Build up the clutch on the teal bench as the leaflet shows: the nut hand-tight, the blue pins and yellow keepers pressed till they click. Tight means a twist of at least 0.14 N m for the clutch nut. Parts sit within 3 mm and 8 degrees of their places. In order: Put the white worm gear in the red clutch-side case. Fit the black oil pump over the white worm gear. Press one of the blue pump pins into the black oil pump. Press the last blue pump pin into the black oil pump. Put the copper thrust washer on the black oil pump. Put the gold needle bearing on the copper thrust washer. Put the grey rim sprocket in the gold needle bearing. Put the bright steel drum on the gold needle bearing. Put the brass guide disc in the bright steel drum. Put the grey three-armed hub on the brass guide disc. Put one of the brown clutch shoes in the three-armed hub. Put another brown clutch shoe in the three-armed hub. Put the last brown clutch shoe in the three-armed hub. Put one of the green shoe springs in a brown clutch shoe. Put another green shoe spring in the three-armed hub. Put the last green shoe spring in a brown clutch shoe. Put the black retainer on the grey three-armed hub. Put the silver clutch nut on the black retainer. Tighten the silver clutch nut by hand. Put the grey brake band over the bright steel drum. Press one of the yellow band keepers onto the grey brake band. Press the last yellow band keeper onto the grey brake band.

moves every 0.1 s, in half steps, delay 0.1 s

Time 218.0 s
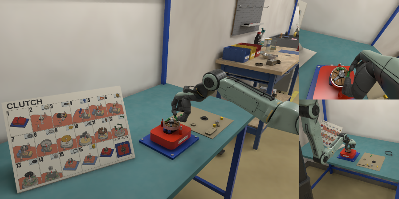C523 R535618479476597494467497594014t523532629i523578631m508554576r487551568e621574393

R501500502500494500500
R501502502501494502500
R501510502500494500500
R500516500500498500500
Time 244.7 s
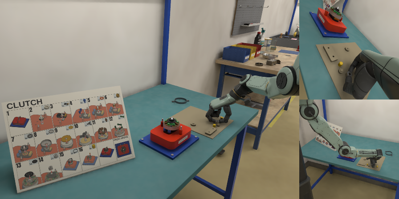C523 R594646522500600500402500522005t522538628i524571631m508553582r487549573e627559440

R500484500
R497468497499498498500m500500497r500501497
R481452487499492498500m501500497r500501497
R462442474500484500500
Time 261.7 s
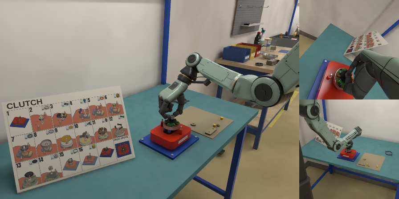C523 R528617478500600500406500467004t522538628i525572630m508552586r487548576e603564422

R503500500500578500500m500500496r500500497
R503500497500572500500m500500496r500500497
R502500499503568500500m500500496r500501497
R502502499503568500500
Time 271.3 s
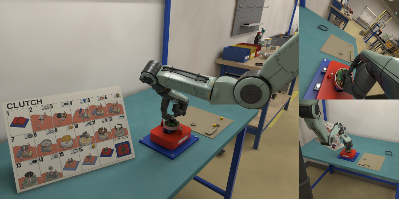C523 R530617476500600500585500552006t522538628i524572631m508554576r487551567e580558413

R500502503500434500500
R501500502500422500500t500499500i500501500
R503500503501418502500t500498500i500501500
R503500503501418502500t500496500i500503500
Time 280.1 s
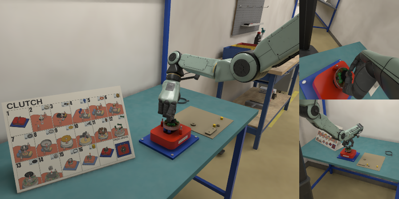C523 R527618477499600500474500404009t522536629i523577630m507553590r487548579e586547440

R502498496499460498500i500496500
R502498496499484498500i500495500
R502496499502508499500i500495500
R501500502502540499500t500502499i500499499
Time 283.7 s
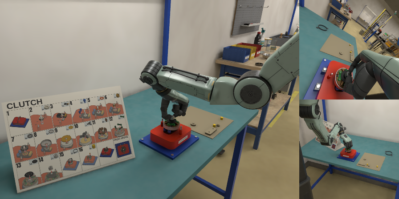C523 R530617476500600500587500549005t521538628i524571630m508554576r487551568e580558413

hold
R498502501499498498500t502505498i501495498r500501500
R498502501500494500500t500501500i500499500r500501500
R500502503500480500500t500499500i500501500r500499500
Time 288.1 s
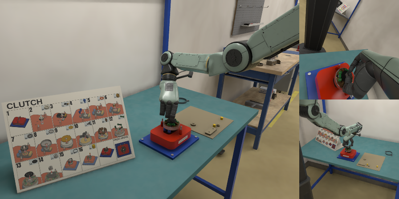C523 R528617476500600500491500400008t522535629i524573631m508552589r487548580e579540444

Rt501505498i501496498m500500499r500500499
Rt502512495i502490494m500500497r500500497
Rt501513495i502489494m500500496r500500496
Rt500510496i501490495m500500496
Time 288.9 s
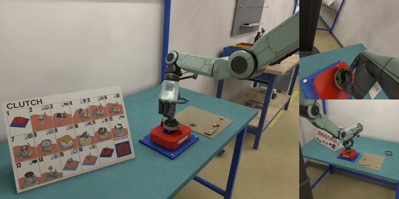C523 R528617477500600500464500407005t522538628i524571631m508552582r487548574e584545442

R501500504500584500500t501512495i502487493m500500496r500501497
R503500503501584502500t502514494i503485492r500501497
R503500503503586500500t502517492i504483490m500501498r500501497
R503500503502584499500i504482489m500501498
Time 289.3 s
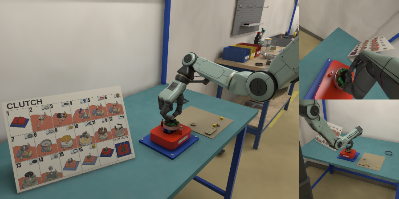C523 R528617477500600500415500447005t523538628i525571631m508552578r487550570e598559430

R503500500501582502500t501519491i504481489m500502498r500501498
R503500500501578502500m500501499r500502499
R503500500500572500500
R502502499502568499500
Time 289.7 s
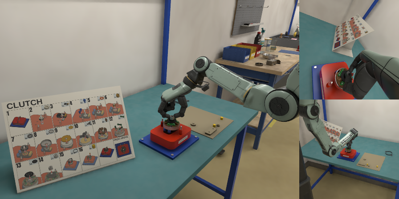C523 R528617478500600499400500506005t523538629i524571631m508554576r487552568e608569414

R502502499502566499500
R502502499502562499500
R502502499502560499500
R502502499502558499500
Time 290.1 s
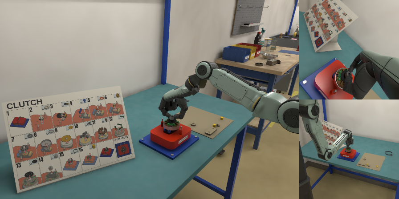C523 R529617478500600500418500557005t523539629i524571631m508554576r487552568e614572402

R502502499502558499500
R500502497502558499500
R500502497500558500500
R500500497499560498500
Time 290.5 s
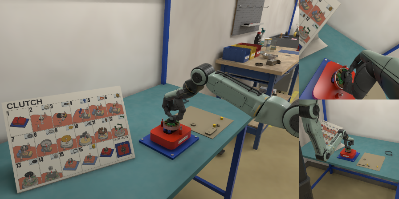C523 R530617478499600500451499587005t522539629i524571631m508554576r487552568e613573398

R500500497500560497500
R499502498500562497500
R499502498499566498500
R499502498499568498500
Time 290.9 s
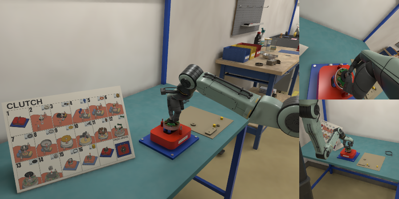C523 R530617477499600500491500600005t522539629i524571631m508554576r487552568e609572399

R499500498500564497500
R499500498500558497500
R499500498499556498500i504480487
R497500500499556498500
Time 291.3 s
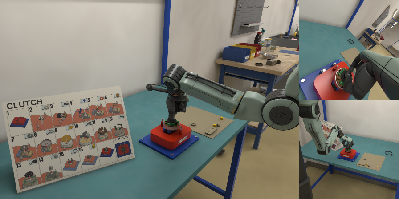C523 R530617477499600501543500590005t522539629i524571631m508554576r487552568e595567404

R497500500499556498500
R497502500499558498500
R497502500497558500500
R497502500497554500500
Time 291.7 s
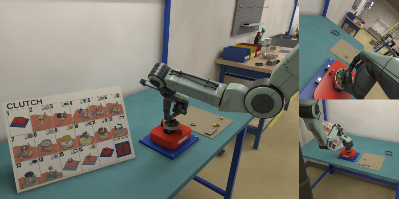C523 R530617476499600501577500563005t519538629i526572632m508554576r487552568e584561410

R499502498499536498500
R499502498499514498500
R500502500499504498500
Rt506519491i502480487
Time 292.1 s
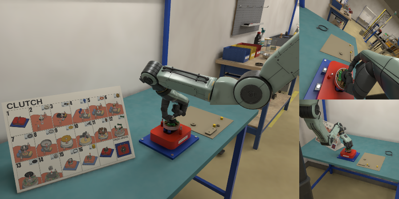C523 R530617476499600501587500550006t519538629i526571632m508554576r487552568e580558413

Rt506516493i502482489
R500502500499496498500t502507497i500492496
R500502500499490498500t499500500i501500500
R498502501500466500500t498499500i501501500
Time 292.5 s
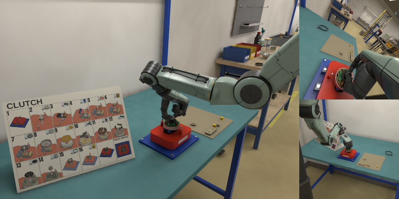C523 R530617476500600500585500552006t521538629i524571632m508554576r487552568e580558413

R500502503500438500500i501501500
R504502502500422500500t500498500i501501500
R503500503500416500500t500497500i501502500
R503500503501416502500t500493501i500507499m500499503r500499502
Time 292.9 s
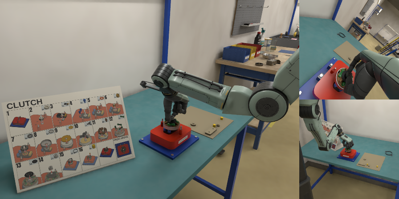C523 R530618477501600499545500590010t519535629i526574632m508554576r487552568e594567405

R500500503501420502500t502494501i499507499m500498508r500497507
R500500503501424502500t502498500i498504499m500498509r500497508
R500500503501430502500t502503499i498500499m500499508r500498508
R500500503501434502500t501504499m500500506r500499505
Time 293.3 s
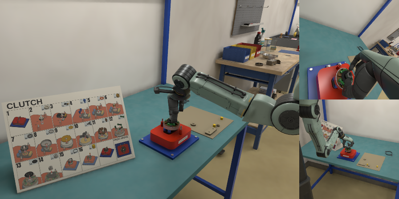C523 R530618477501600500488501599016t521531629i524580631m508552585r487549576e608572400

R498500501501448502500r500500503
R500500500501464502500r500500502
R501500502501480502500m500501501
R501500502
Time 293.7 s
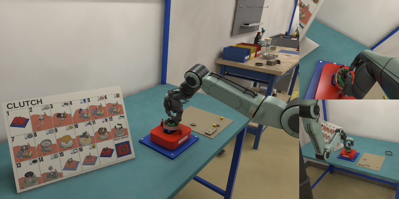C523 R529618478500600500459500591013t522534629i523579630m508552589r487548579e612573398

hold
Rt501501500i500499500
Rt500504500i500495500
hold
Rt500502500i501495500
Rt500498500i500495500
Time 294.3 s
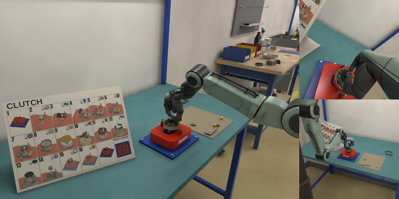C523 R529618478500600501459500591008t522536629i524575630m508553589r487548580e612573398

Ri500495500
Rt500499500i500500499
Rt501507497i501495497m500500499r500500499
Rt501514494i502489494m500500496r500500496
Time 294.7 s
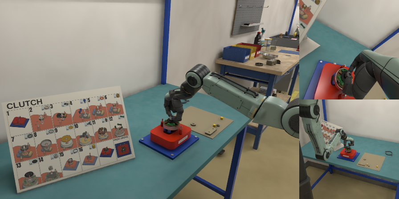C523 R529618478500600501459500591009t522534629i524572630m508553589r487548580e612573398

Rt502519491i503484491
R500498500500502500500t502517492m500500496r500500496
R500498500498520501500t502518492i503483491m500500496r500500497
R502500499498540501500m500500496r500500497
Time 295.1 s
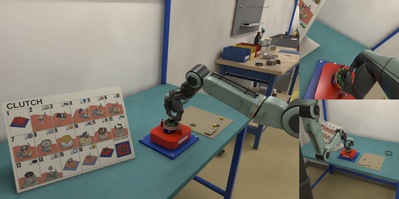C523 R530618478500600500462500593005t522537628i524571629m508553584r487549575e612573398

R500500497500550500500m500500496r500501497
R497500497499554498500m500500496r500501497
R496500498499556498500
R497500497502558499500t507518491m500500497r500501497
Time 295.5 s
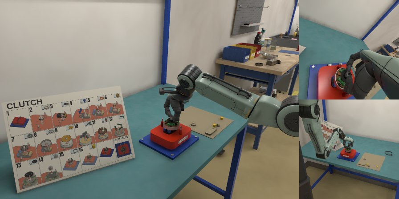C523 R530618477499600500500500600003t518539628i533568630m508553579r487550571e605571400

R499500498502556499500
R497500500499556498500t509517491i494484489m500501498r500501498
R497500500499558498500t510517491r500501498
R499500498499556498500
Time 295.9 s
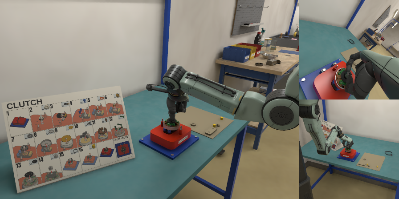C523 R530618477500600500537500593003t518539628i532569630m508553577r487550569e597568403

R499500498499536498500
hold
hold
R500500500500496500500t508515493i499486491
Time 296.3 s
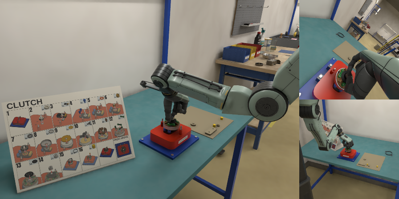C523 R530618477500600500560500580005t519538628i528570631m508554576r487551567e589564407

R500500500500488500500t503506498i499494497
R500500500498462501500t499500500i501500500
R501502502498434501500t500499500i501500500
R500502503500424500500i501501500
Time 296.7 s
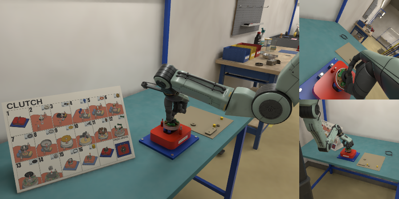C523 R530617477500600500541500591006t519538629i528571631m508554576r487551567e597568403

R500502503500426500500t500499500i500501500
R501502504500428500500t499497499i500502499
R503500503501432502500t500494500i499507499m500499503r500499503
R501500502501438502500t502494500i497507500m500499507r500499506
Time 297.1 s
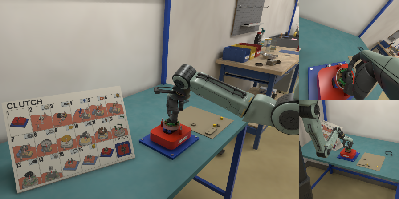C523 R529618477501600499486501599010t519535628i529574631m508554576r487551567e609572399

R500500503500440503500t503498500i497504500m500500507r500499506
R500500503500444503500t502502500i496501500m500500507r500499507
R498500501501456502500t501504500m500500506r500499506
R498500501501472502500m500499505r500499505
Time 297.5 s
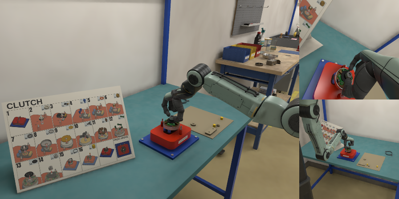C523 R529618478501600500445500584015t521532629i525579631m508553585r487549575e613573399

R500498500498486501500r500499503
R500498500498496501500
R500500500
Rt501501500i500497500m499500501
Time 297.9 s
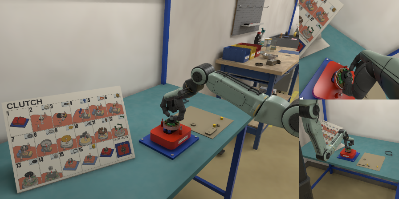C523 R529617478500600500437500578012t522534629i524579631m508552589r487548579e614573399

Rt500504500i500495500
Rt500504500i500495500
Ri500495500
Rt500498500i500495500
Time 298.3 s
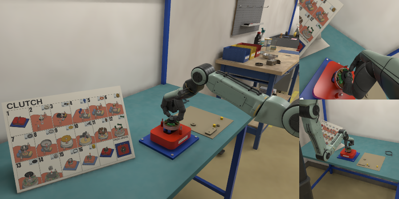C523 R529618478500600500438500578007t522537629i524574631m507552590r487548579e614573399

Ri500495500
Rt500500499i500498499
Rt501509496i502492495m500500497r500501498
Rt502516493i503486492m501500496r500500496
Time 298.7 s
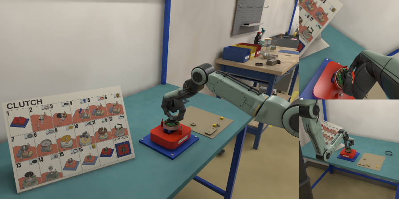C523 R529618478500600500438500578007t522535629i524571631m507552590r487548579e614573399

Rt502518492i503484491
R500498500500508500500i503484490m500500496r500500497
R502500499500530500500t503518492i504482490m500500496r500500497
R502500499500548500500m500500496r500500497
